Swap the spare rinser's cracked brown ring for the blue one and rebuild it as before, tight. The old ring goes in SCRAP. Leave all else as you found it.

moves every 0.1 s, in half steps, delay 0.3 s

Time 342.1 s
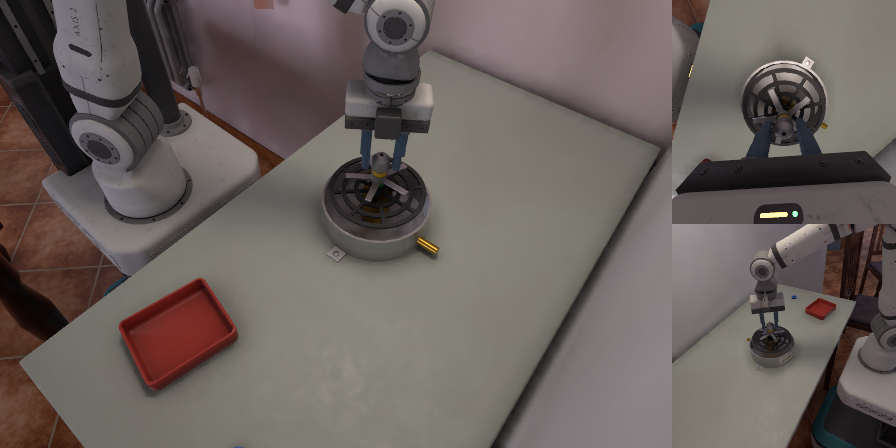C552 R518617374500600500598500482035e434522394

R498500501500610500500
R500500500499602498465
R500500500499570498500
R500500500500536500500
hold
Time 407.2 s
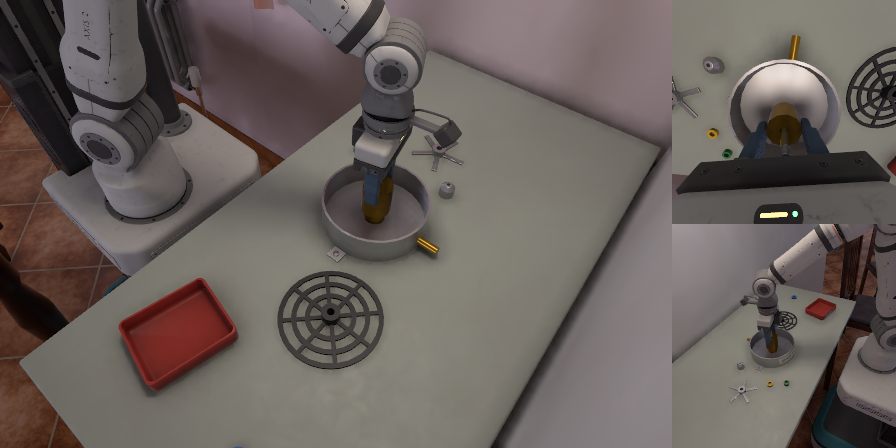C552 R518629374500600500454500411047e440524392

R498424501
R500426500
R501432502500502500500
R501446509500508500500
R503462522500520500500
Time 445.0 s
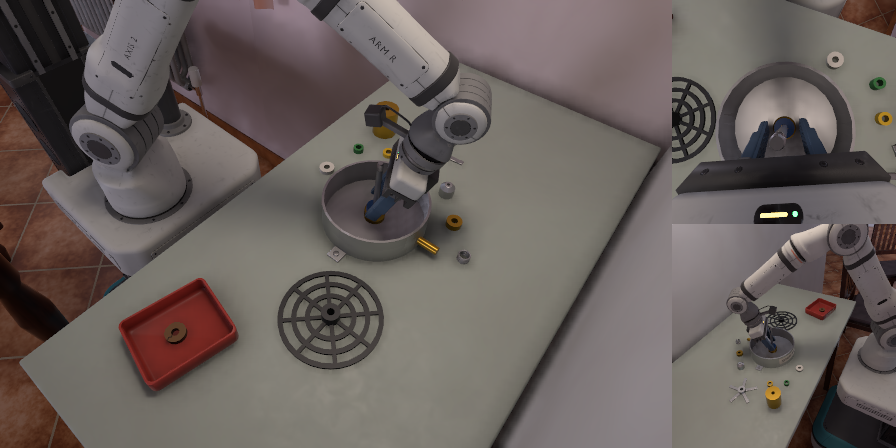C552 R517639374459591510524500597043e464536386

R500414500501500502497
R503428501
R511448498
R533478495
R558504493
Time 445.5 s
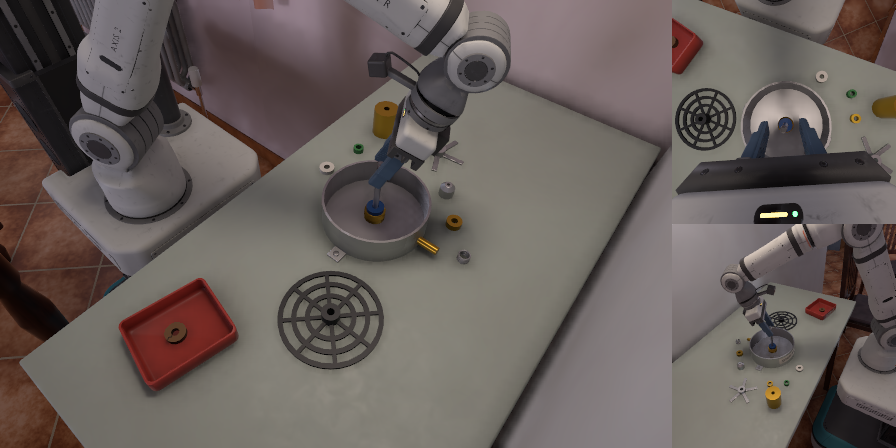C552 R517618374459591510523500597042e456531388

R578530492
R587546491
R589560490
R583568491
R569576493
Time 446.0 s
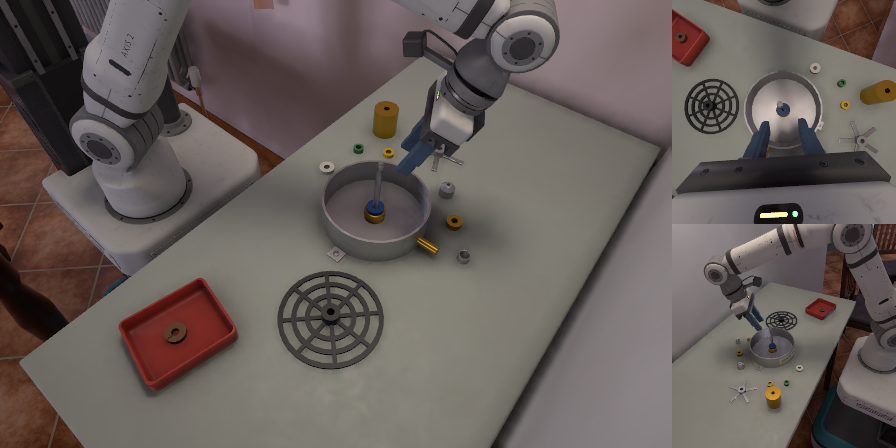C552 R528614373459590510523500597040e465536387

R553578494
R533564495
R515544497
R504522499
R500508500
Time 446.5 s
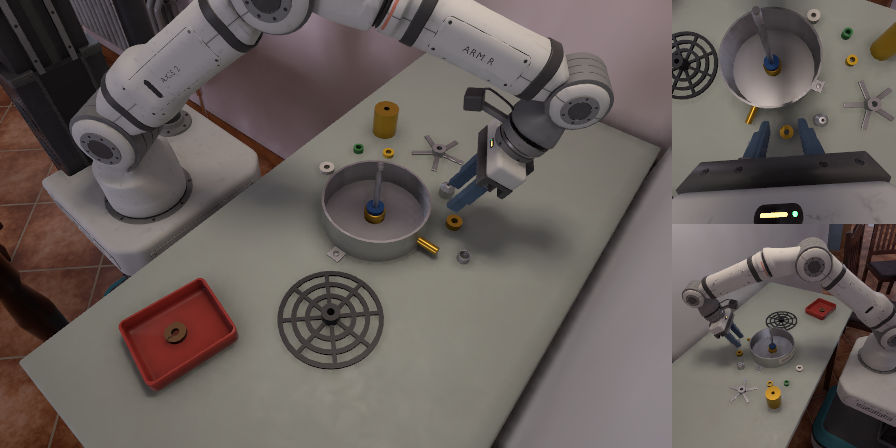C552 R548631371458590510523500597040e485555383

hold
hold
R498514501
R498528501
R498534501
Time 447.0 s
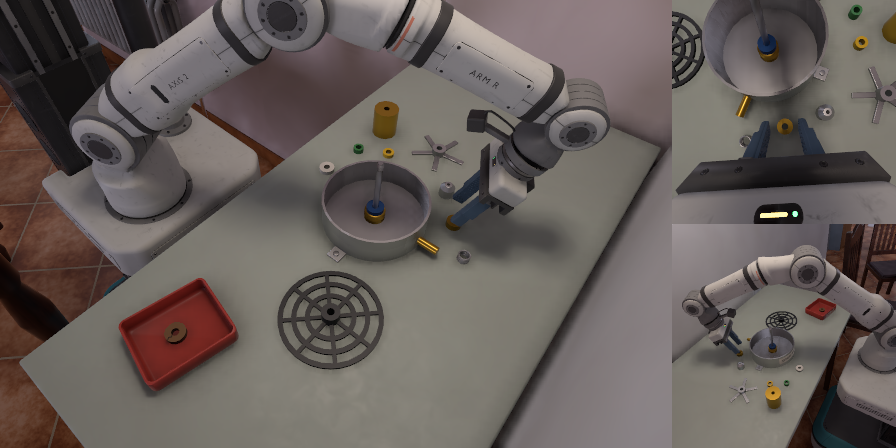C552 R551639371459590510523500597040e488558383

R500530500500500500479
R500520500
R500508500
hold
hold
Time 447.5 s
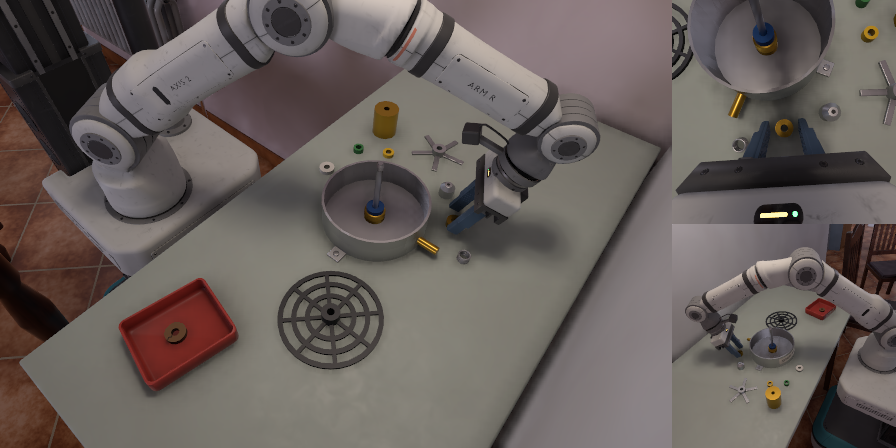C552 R551646371459590510523500597038e489560382

hold
R500500500499500498492
hold
hold
R498482501
R496462501
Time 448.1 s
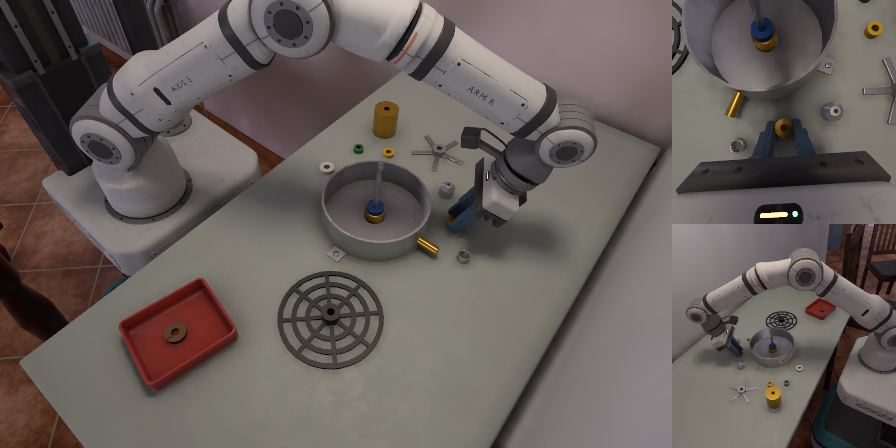C552 R551647371459591510523500597024e489560382

R489438502
R479420501
R462412503
R447414506
R438420507501500502500
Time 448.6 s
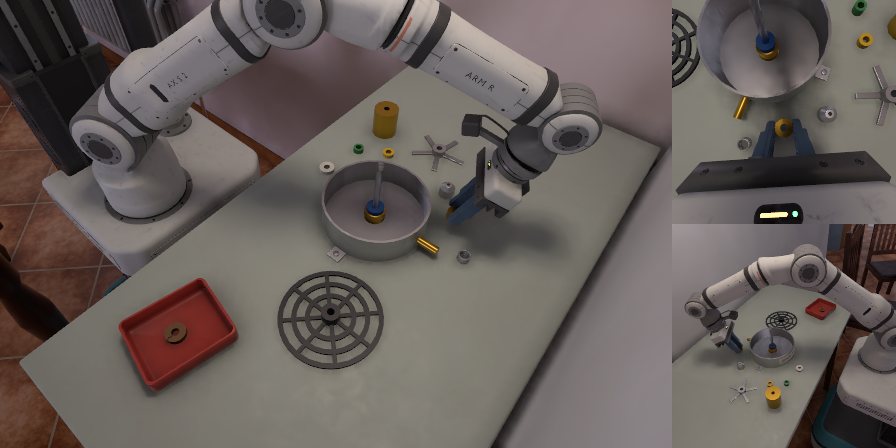C552 R550639371459591509523500597024e487556383

R429428508
R422438508
R417448509
R424466509
R439486506
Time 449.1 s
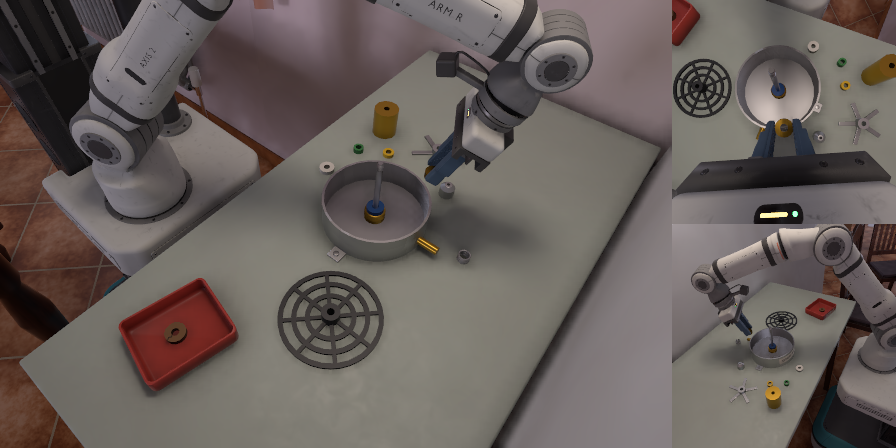C552 R535617372459591510523500597024e471540386

R464506504
R484518501
R496520501
R498516501
R500512500
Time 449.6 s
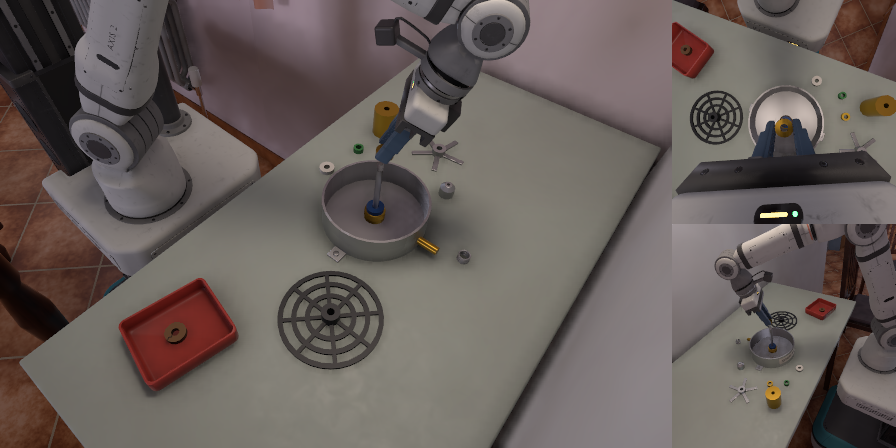C552 R517610374459591510523500597024e455530389

R500512500
hold
hold
hold
R502506499
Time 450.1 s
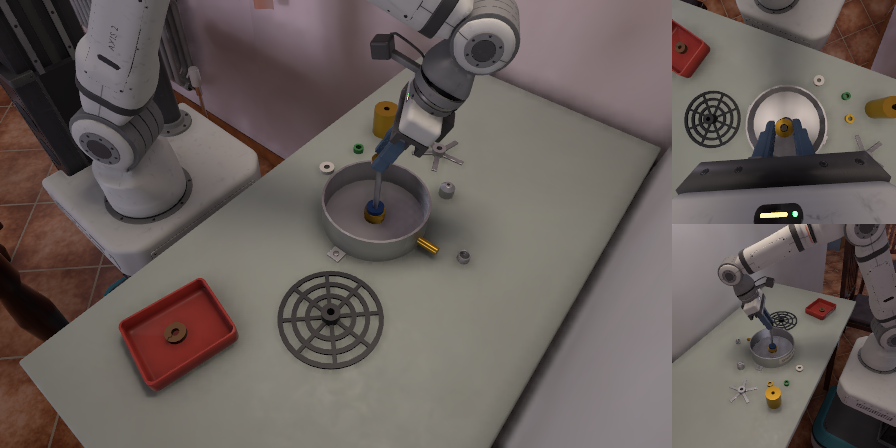C552 R517614374459591510523500597024e455530388

R502514499
R500518500
R500514500
hold
R500502500
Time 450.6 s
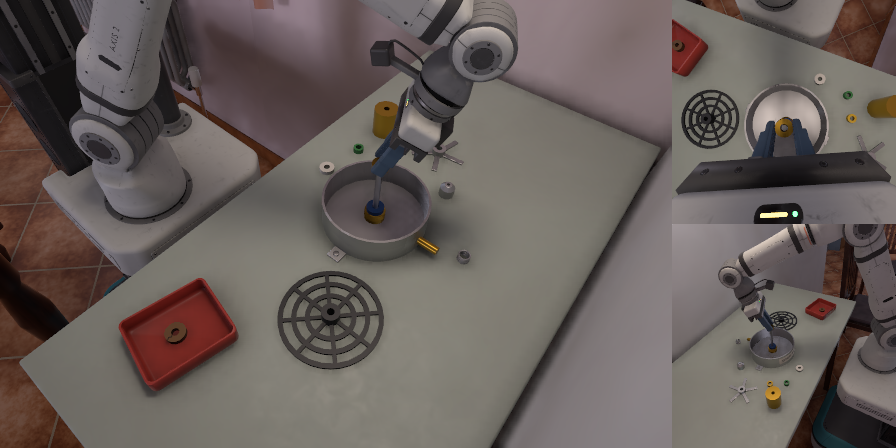C552 R517617374459591510523500597024e456531388

hold
hold
R498516501
R498536501
R500552500
R502562499
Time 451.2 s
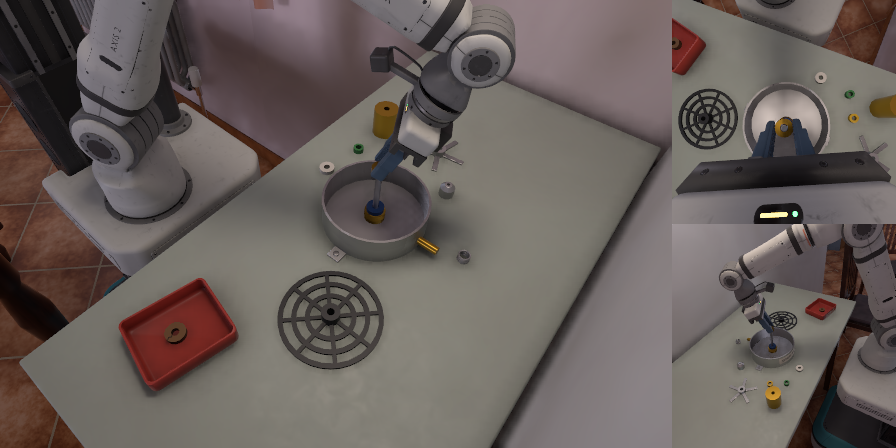C552 R517619374459591510523500597024e457531388

R500564500
R500556500
R500540500
R500524500500498500516
R500510500
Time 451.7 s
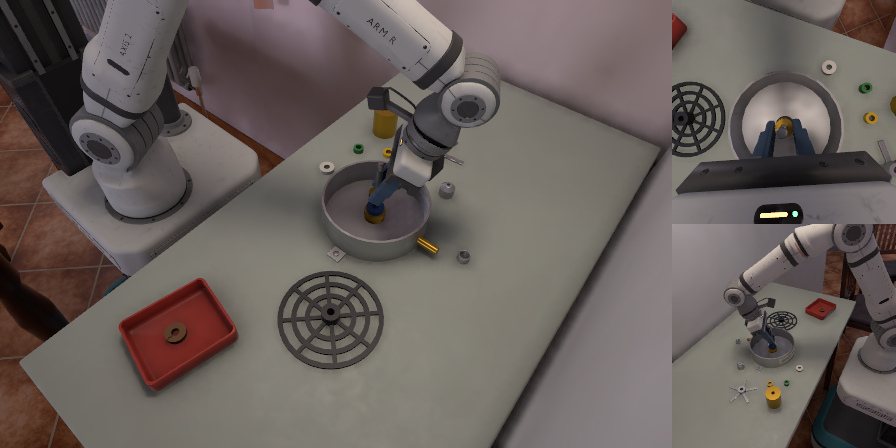C552 R517634374459590510523500597024e462534387

R500502500
R500500500
hold
hold
R498480501
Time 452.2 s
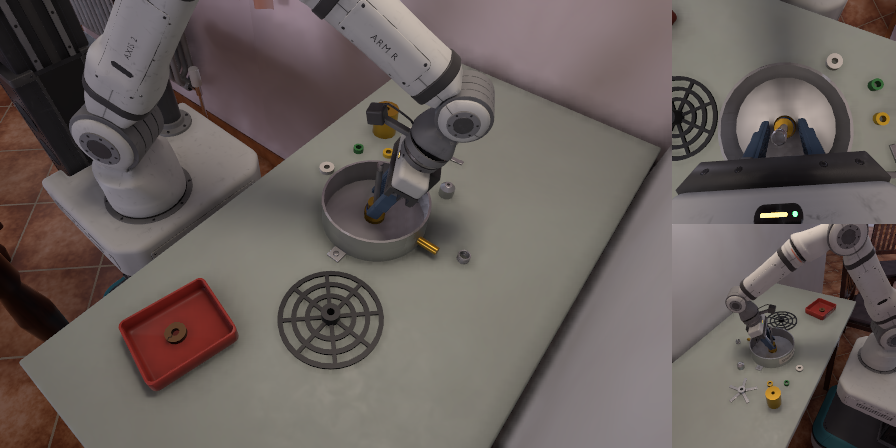C552 R517639374459591510523500597040e465536386

R498458501
R500434500
R500418500
R500412500
R500416500500502500494
R507436496499502498500
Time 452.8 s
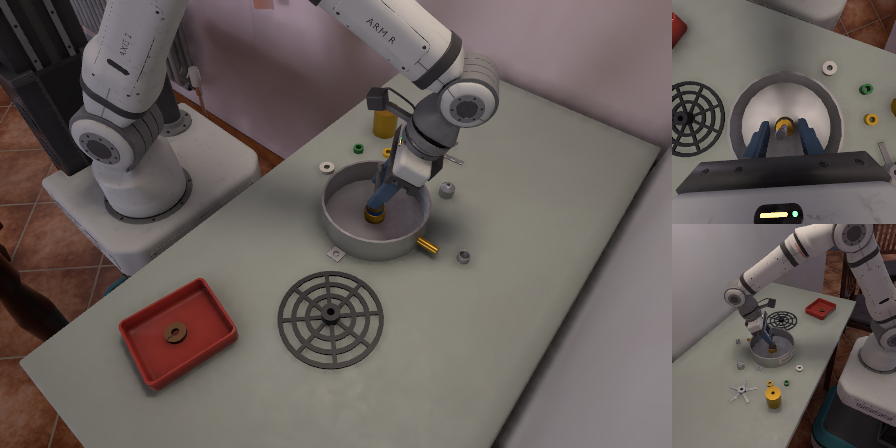C552 R517631374459591510523500597040e461534387

R517460489499500496500
R540488474499500491500
R565512460496500486500
R580534450493500478500
R585548447493500471500
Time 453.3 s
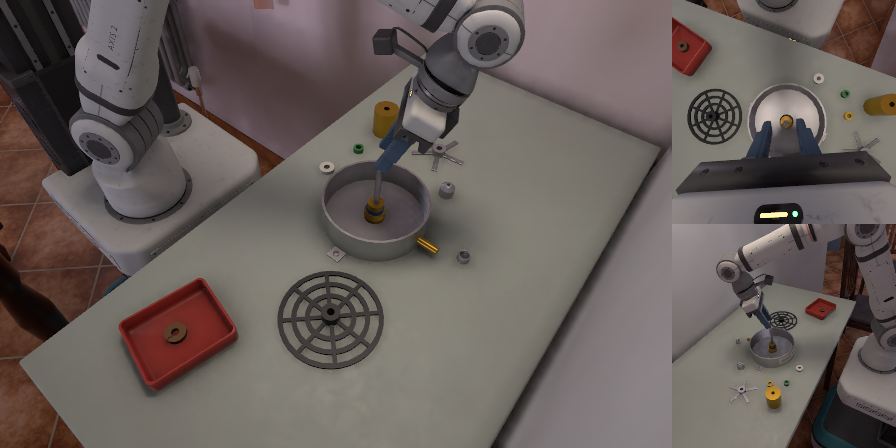C552 R519612373461591509523500597034e455530388

R585558447494498468500
R583566451491498468500
R571574459493500471500
R556574466494500476500
R535564477495500482500
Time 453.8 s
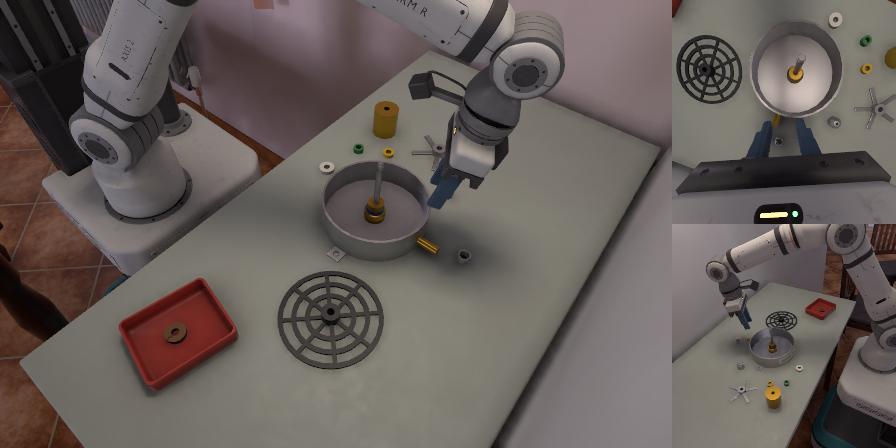C552 R539621360481598505523500597034e465537383

R518546491497500488500
R505522497
hold
hold
hold
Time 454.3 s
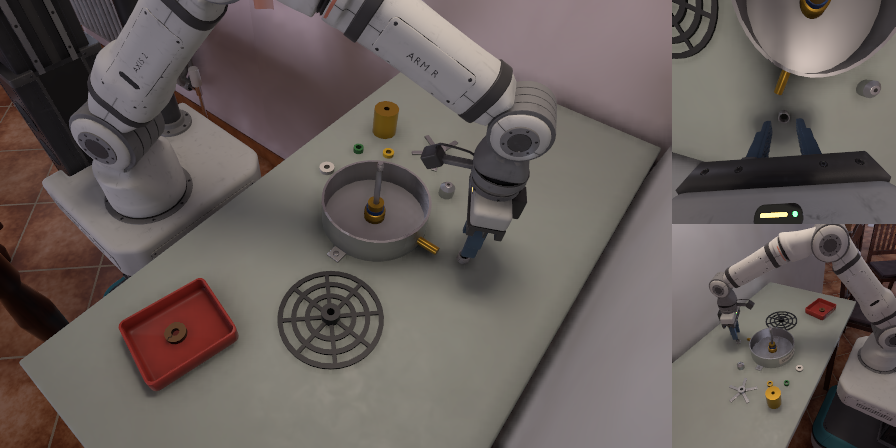C552 R552638353499600500523500597034e471542379

R499514503
R498528501
R498532501
R498528501500500500481
R498518501
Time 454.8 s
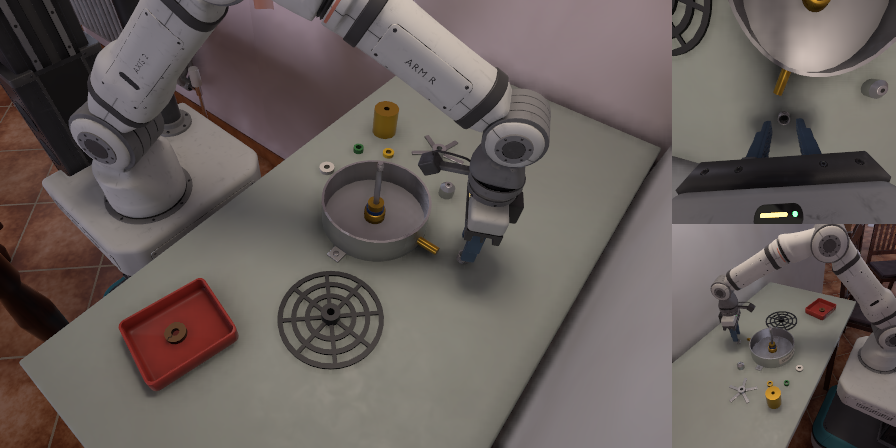C552 R552641353500600500523500597034e472543379

hold
R500500500
hold
hold
hold
